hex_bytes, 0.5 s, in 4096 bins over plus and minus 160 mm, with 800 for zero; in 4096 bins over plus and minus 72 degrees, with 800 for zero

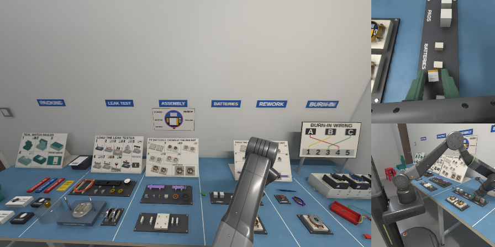R 365 717 566, -61 79 -7, -10 0 99, 29. Base. Camera 742, 0 35 93, 100 0 0

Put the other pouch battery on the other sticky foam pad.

7F68098167F68027F8DFE800800800
